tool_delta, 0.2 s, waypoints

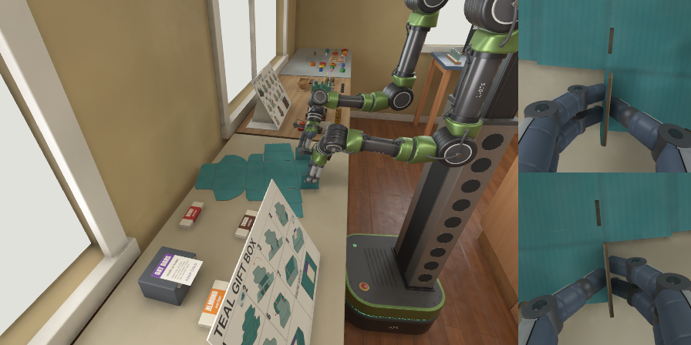R 180 652 1117, -28 96 0, 1 0 100, 0, tips 0 -4 144, 12 9 146, -12 9 146. L 178 652 898, -27 96 0, 1 0 100, 0, tips 0 8 144, 12 -5 146, -12 -6 145. Base. Camera 1554, -2 57 82, 100 3 0

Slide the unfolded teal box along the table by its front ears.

R493501498500500500500t500529479i500475487m500475487 L494501498500500500501t500471481i500526485m500522487 B500500500
